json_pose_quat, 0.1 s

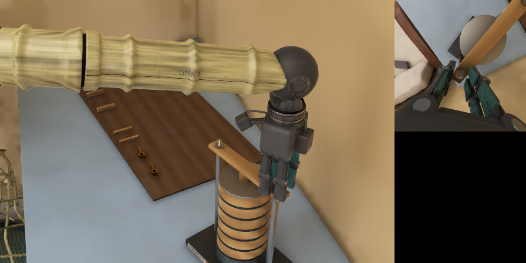R 886 -537 288, 0 0 -100, 57 82 0, 31. Base. Camera 693 -1276 942, 5 81 -58, 100 -6 0
{"arm": {"position": [0.886, -0.537, 0.288], "rotation": [0.003, -0.298, -0.955, -0.002], "gripper": 0.031}, "base": [0.000, 0.000, 0.000]}

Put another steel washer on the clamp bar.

{}
